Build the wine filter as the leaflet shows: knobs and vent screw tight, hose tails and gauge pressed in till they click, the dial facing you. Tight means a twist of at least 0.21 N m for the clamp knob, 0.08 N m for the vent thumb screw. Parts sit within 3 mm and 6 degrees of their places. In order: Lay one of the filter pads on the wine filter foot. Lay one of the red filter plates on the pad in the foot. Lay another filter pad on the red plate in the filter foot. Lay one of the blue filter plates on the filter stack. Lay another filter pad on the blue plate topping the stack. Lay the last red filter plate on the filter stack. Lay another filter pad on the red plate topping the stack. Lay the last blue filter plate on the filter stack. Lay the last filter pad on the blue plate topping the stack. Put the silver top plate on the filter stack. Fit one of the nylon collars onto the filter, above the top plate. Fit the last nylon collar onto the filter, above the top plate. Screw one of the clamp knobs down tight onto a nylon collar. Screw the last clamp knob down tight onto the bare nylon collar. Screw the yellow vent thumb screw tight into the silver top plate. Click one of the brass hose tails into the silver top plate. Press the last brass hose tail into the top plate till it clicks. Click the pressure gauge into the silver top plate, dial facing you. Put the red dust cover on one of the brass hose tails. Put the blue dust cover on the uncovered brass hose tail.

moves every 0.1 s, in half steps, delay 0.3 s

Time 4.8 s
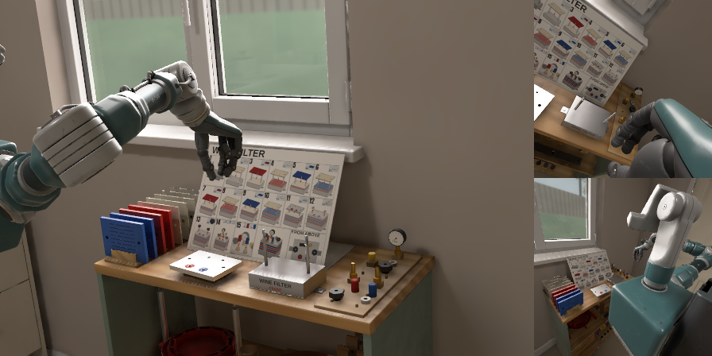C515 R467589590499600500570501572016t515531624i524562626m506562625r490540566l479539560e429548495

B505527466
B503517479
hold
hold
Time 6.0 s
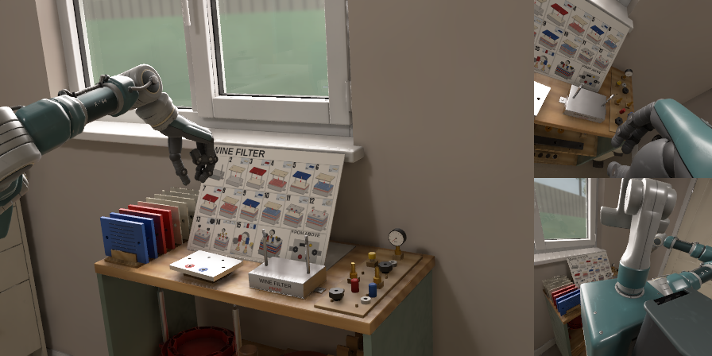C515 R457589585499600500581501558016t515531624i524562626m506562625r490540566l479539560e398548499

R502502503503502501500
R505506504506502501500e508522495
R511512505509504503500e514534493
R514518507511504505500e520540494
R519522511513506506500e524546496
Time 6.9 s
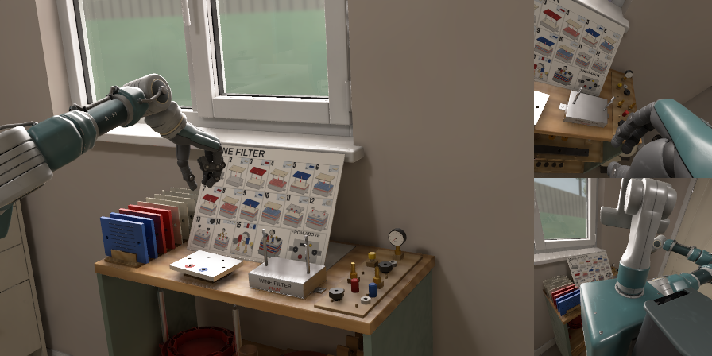C515 R460593587495600509584499555016t515531624i524562626m506562625r490540566l479539560e402557498

R524546554519504511500e549570523
R522550567518502512500
R517550580516502513500
R510552592516500513500e556566552
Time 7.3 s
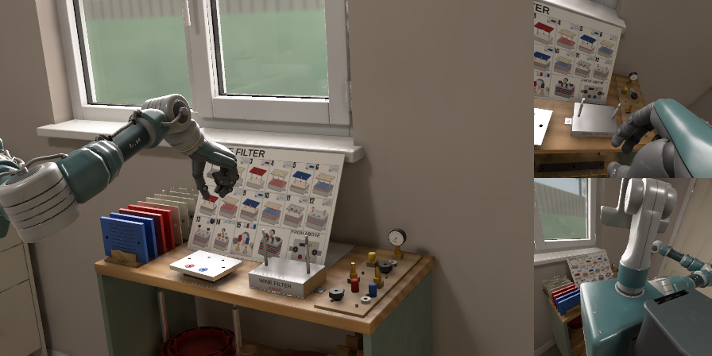C515 R466601594488597523586499551016t515531624i524562626m506562625r490540566l479539560e411572500

R501550607515498512500e555558562
R493544620512494511500e557556572
R482544629509492511500e556556585
R473536637509490506500e553546595
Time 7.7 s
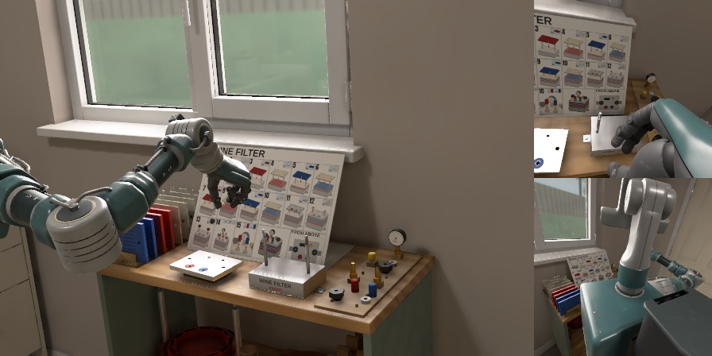C515 R470612611478591535586502550016t515531624i524562626m506562625r490540566l479539560e423588510

R459530642506490506500e549536604
R447524645504488502500e545526612
R437518644502486499500e538516616
R428514641501484494500e530508619
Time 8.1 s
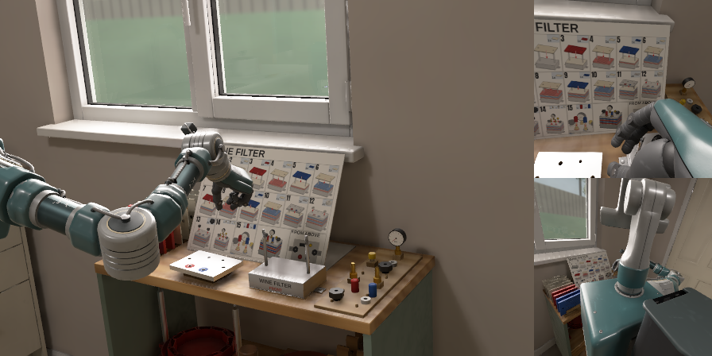C515 R466621638469586540583505556016t515531624i524562626m506562625r490540566l479539560e436600529

R422510633500484493500e524496616
R417506624499486491500e515490614
R416502615500486488500e509480612
R413500605498486487500e502476604
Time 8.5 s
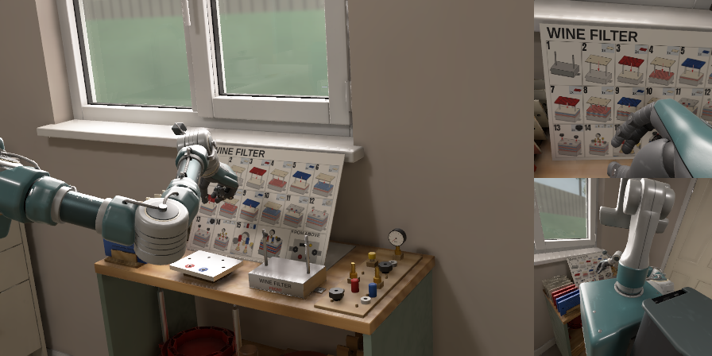C515 R454626668464586537577504564016t515531624i524562626m506562625r490540566l479539560e444603554

R416498591499486484500e495474599
R419500580499486484500e490476590
R426500570499488484500e488472580
R431498559499490484500e486472569
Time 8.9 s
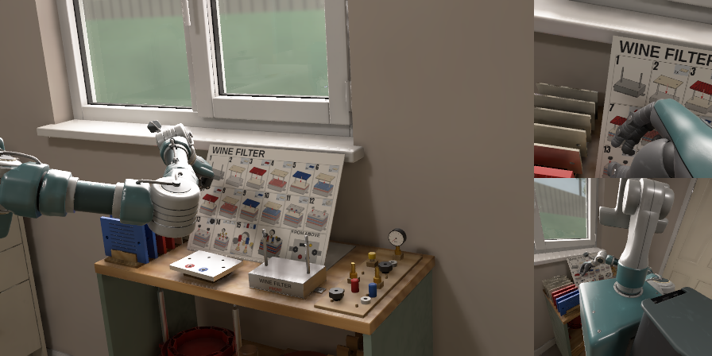C515 R436627693467589532569500572016t515531624i524562626m506562625r490540566l479539560e446599579

R439498550500490486500e482476564
R448500541501492487500e484480551
R459502532501494487500e486484540
R467500522501494490500e490484528
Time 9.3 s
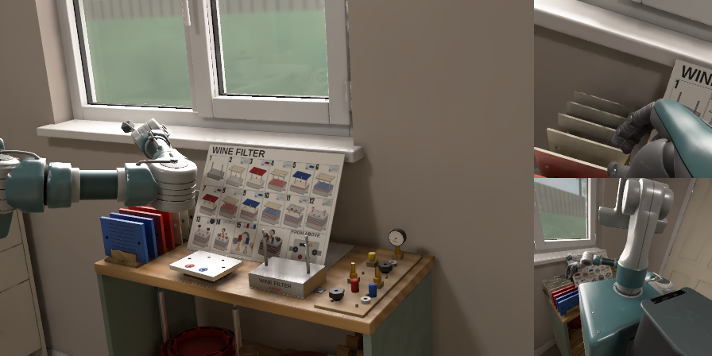C515 R421628708475593528562493578016t515531624i524562626m506562625r490540566l479539560e443593596

R478500514
R487498509501498497500
hold
hold
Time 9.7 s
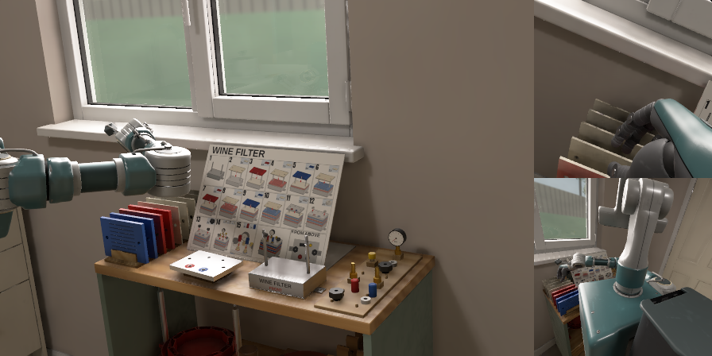C515 R412628715482595527556487582016t515531624i524562626m506562625r490540566l479539560e440589605

hold
hold
R497500499
R496500498
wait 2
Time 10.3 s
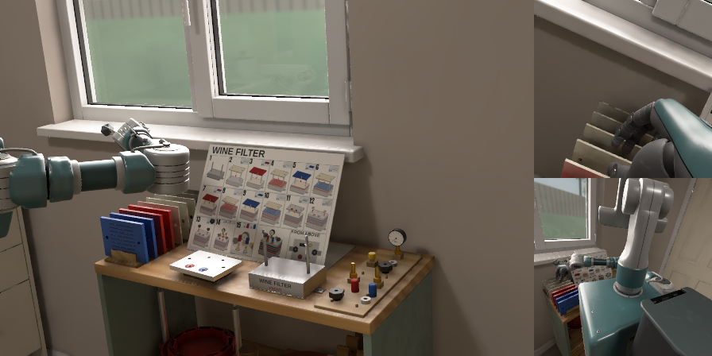C515 R411628716483595527556487582016t515531624i524562626m506562625r490540566l479539560e440589607

hold
R499514498
R502528496
R503546493
R504556492497500499500
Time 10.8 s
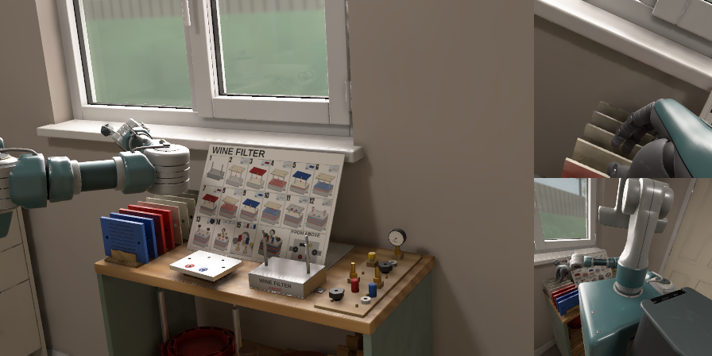C515 R411628716483595527556487582016t515531624i524562626m506562625r490540566l479539560e440589607

R504554495
R501546497e498520497
R497534499
R497524499
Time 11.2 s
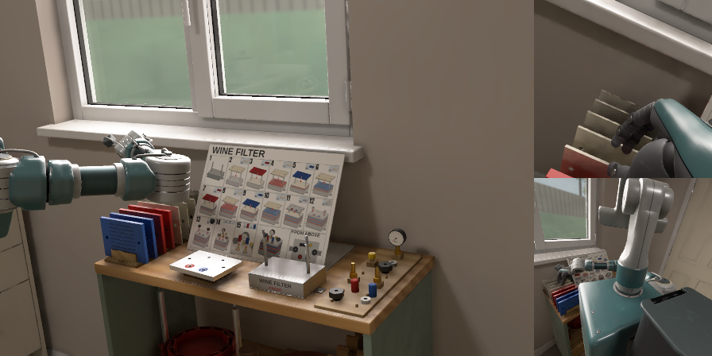C515 R412637715483595526555487582016t515531625i524562626m506562625r490540566l479539560e440594605

hold
R498504501
hold
hold
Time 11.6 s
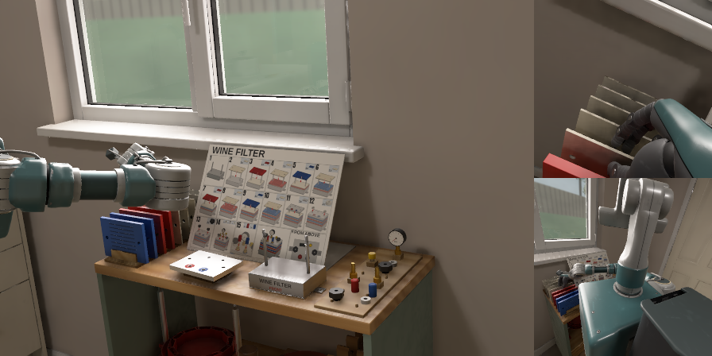C515 R412645714483595526555487582016t515531624i524562626m506562625r490540566l479539560e439598605

Rt500503500i500497500m500498500
Rt500505500i500494500m500496500
Rt500505500m500496500
Rt500505500i499494500m500496500
Rt500504500i500494500m500496500
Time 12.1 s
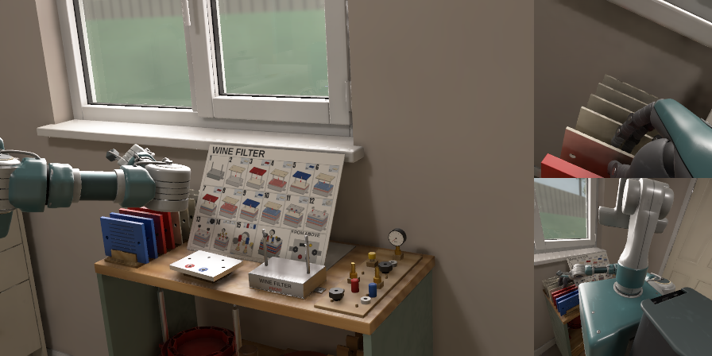C515 R412645714483595526555488582012t515533624i524560626m506561625r490540566l479539560e439598605

Rt500504500i500495500m500496500
Rt499500500i500499499m500495500
Rt500500499m500495500
Rt500508497i499494498m500499499r500500499l500500499
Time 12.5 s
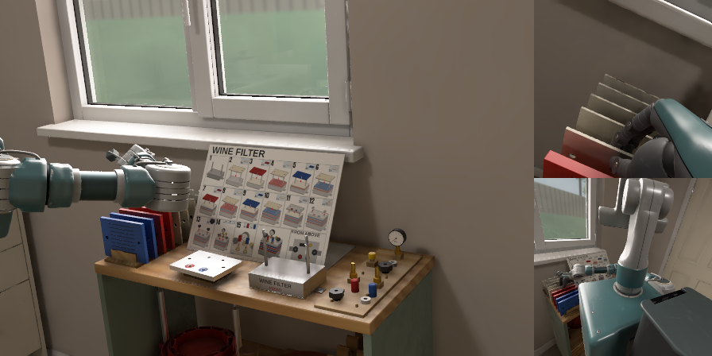C515 R412645714483595526555487582002t515538625i524554626m506556625r490540566l479539560e439598605

R497500499t501515496i498492498m500498498r500500497l501500497
Rt502519494i497490497m500496497
Rm500495497r500500497l501501497
Rt501516494i497489496r500500497l501500497
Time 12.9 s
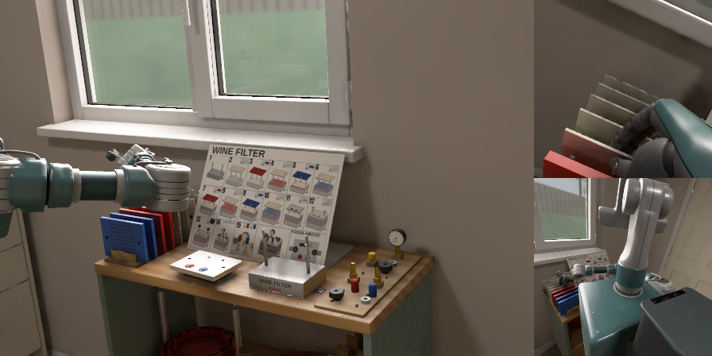C515 R412645714483595526555487582001t515538624i525553626m506553625r490540566l478539559e439598605

Rm499494497r500500497l500500498
Rr500500497l500500498
R498498501
R498484501r500501497l500501498
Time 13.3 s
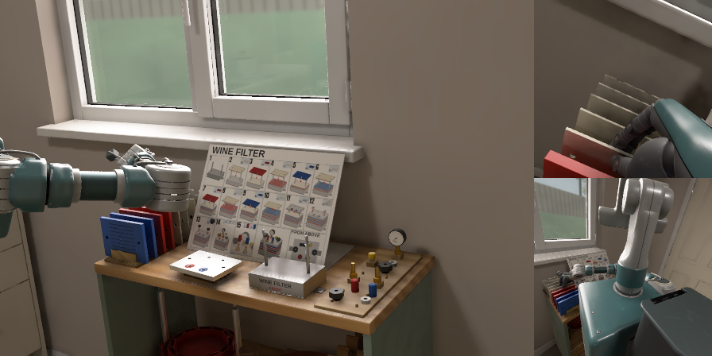C515 R412645714483595526555487582000t515539625i524553626m507554625r490540562l479539555e439598605

R497468499
R496460501
R497454499t502515494m500495497r499501498l500501498
R503440498e506466498
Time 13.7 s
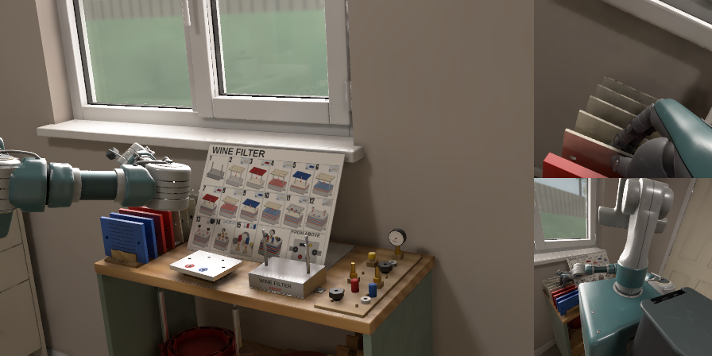C515 R412643714483595526555488582000t515539625i524553626m506554625r491540558l479540553e439598605

R516424492501498497500e511450491
R539410479493488483500i498491496m499494497r500502499
R561406465486476468500
R574418456481466457500
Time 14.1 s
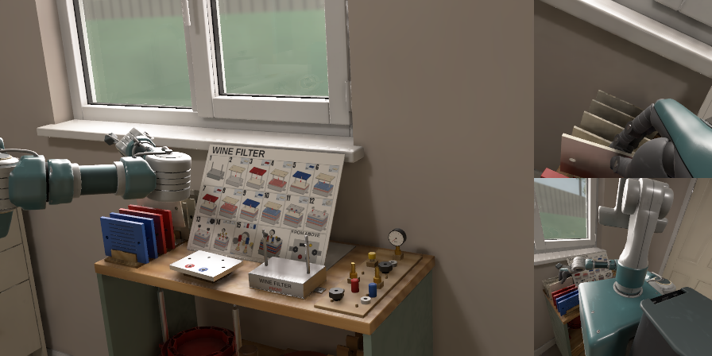C515 R413632714483595526555487582000t515539624i524552626m507554625r490541556l478541551e440592604

R579438448477460450500
R578454444475456447500
R573466440474454445500e507452452
R571476437472454447500e506460451
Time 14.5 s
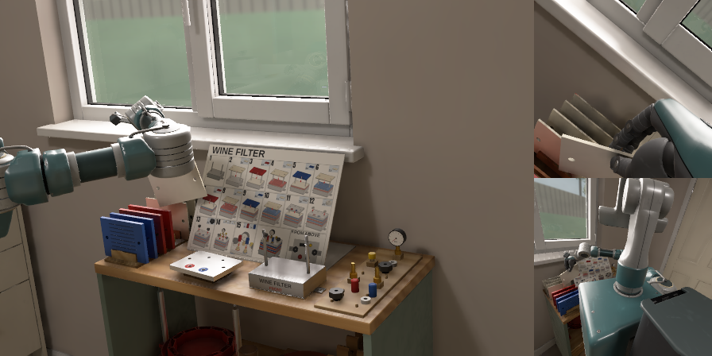C515 R428614706503599515535485592000t514539624i524552626m506554625r490543556l478541551e444577598

R567484434470456448500e505470449
R565492431471456449500e505482446
R563498428470454450500t504516495e504484437
R560502424468454452500
